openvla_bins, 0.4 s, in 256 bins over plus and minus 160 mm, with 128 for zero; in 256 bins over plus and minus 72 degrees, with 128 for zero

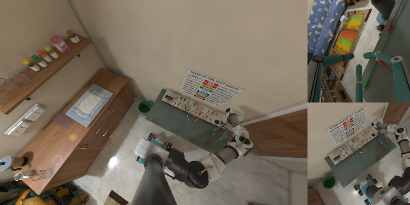R 606 362 997, -50 82 26, 37 -7 93, 26, tips 0 -19 199, 17 9 199, -16 10 199. Base. Camera 1990, -1 -42 -91

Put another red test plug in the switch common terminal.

127 134 132 128 127 129 37 128 128 128 128 128 128 128 128 128 128 128 128
